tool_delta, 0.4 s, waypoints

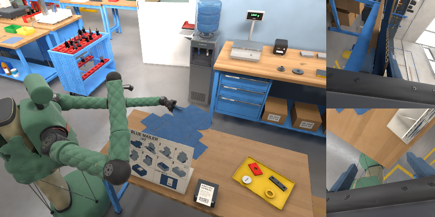R -293 829 979, 0 100 0, 46 0 -89, 110. L 103 1211 1372, 72 0 -69, 0 -100 1, 24. Base. Camera 1212, -3 65 76, 100 4 0

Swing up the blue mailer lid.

R500500500500500500500 L499501502500501500476 B500500500
